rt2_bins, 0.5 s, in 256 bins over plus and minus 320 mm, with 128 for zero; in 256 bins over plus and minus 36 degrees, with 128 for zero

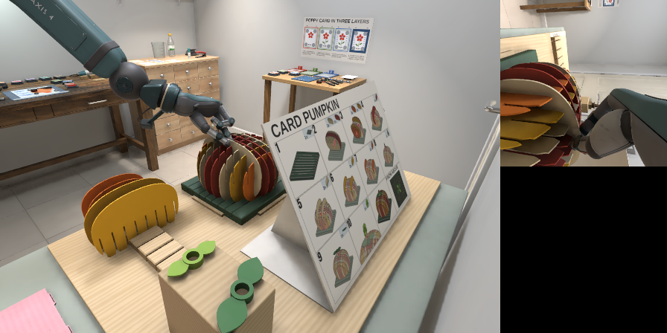R 129 -793 996, -42 -63 -65, 72 -67 17, 0, tips 15 39 125, 17 51 126, 7 45 67. Base. Camera -465 -844 1246, 88 0 -47, 1 -100 1

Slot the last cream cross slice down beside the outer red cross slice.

0 128 128 127 128 128 128 255 128 127 128 128 129 128 128 128 128 128 128 128
